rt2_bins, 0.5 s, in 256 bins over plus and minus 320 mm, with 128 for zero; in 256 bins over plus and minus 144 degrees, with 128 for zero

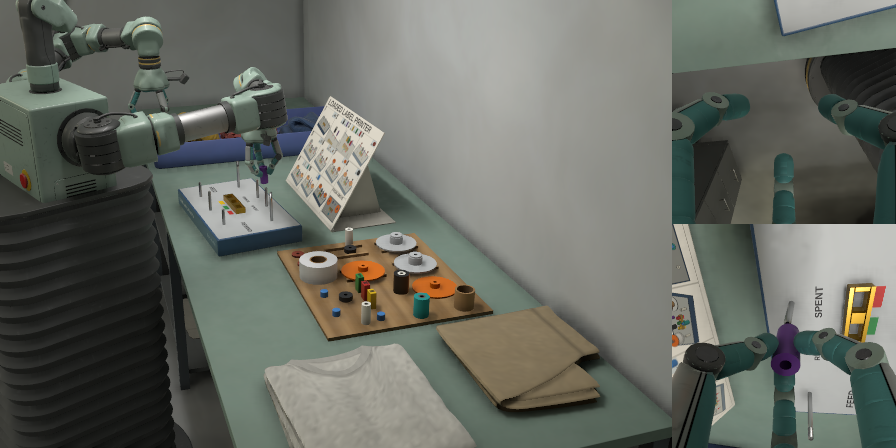R 568 -55 156, 12 -1 -99, -62 78 -8, 16, tips 0 -14 146, 15 9 146, -15 9 146. L 413 242 259, 0 0 -100, 0 -100 0, 61, tips 0 39 146, 33 -19 147, -33 -19 147. Base. Camera -625 -1699 866, 61 69 -40, 75 -66 0

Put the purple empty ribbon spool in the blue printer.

0 128 127 128 128 128 128 253 128 128 128 128 128 128 128 128 128 128 128 128 128 128 128 145 128 128 128 128 128 128 128 128 128 128 128 128
